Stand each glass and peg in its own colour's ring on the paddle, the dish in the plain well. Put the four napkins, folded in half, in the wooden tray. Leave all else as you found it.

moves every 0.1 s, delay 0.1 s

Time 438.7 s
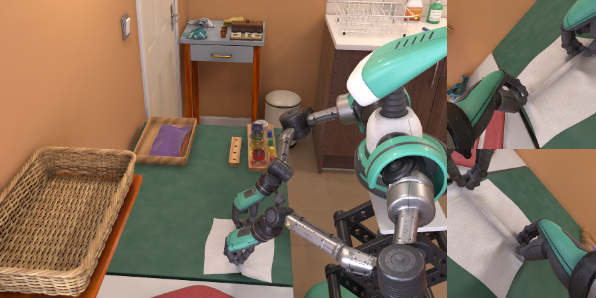C531 R521747539501600500401501489001t515541624i523562625m506552625r490540562l479540556e568701625 L515740495501600500596499471000t516457623i524446625m506447624r490457556l478458551e594680423

Rt502516494i499496499m499492496l500500498
R500502501t502518493i499495499m499491496r500501497l500500498
Rl500500498
Rt501517493i500497499r500501498l500501498
Rr500501498
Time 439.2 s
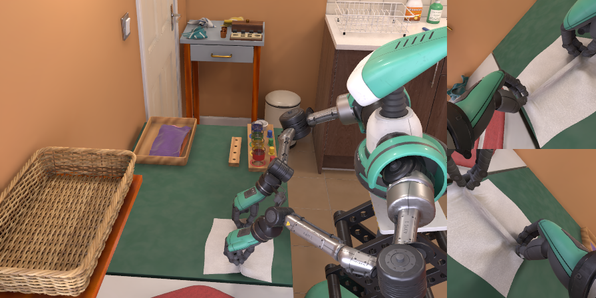C531 R521747539501600500401501489000t516543624i523559624m505552626r490541558l479541552e568701625 L515740495501600500596499471000t516457623i524446625m506447624r490457556l478458551e594680423

Rl500501499
Rr499501499
Rr499502499
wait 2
R500500501 L500499500
R500498501 L500497500
R500495501m500490495 L500496500
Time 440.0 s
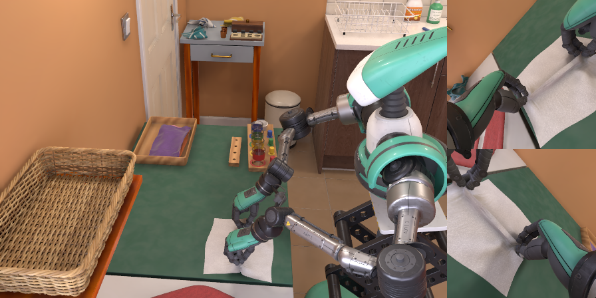C531 R521747539501600500401501489000t516545624i523558624m505552626r490543556l478542551e568701625 L515740495501600500596499471000t516457623i524446625m506447624r490457556l478458551e594680423

R500492500 L500495500
R500490500 L501494500
R499488499 L501493501
R499487500 L500493501
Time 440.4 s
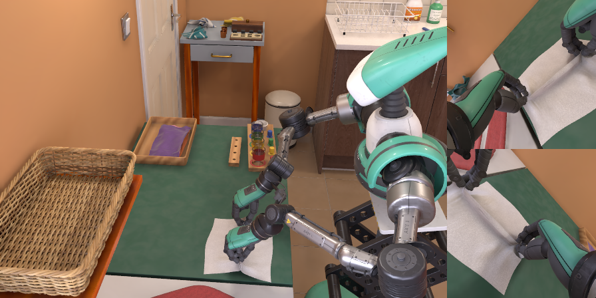C531 R521744539501600500401501489000t517545624i523559624m506552626r490543556l478542551e567700625 L515738495501600500596500471000t516457623i524446625m506447624r490457556l478458551e594679423

R500487500 L500493501
R500488500 L500493500
R500489499 L500493500
R499489500 L501493500
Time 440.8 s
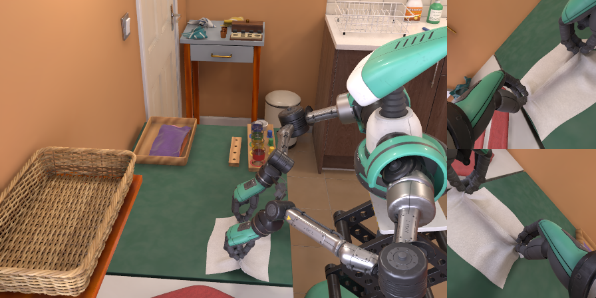C531 R521739539501600500401501489000t517545624i523559624m506552626r490543556l478542551e566698625 L515735495501600500596500471000t516457623i524446625m506447624r490457556l478458551e594679423

R499488500 L501493500
R500489500 L500493500
R500490500 L500494500
R500493500 L500496500
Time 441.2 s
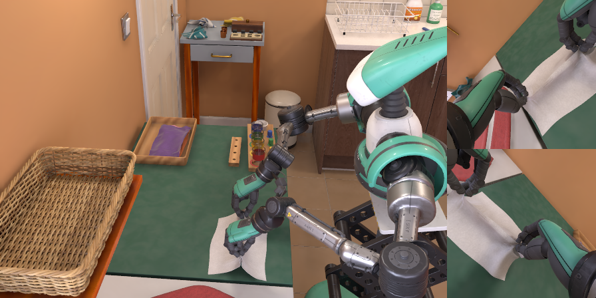C531 R521734539501600500401501489000t517545624i523559624m506552626r490543556l478542551e565697625 L515732495501600500596500471000t516457623i524446625m506447624r490457556l478458551e595678423

R500495500 L500497500
R500497500
hold
hold
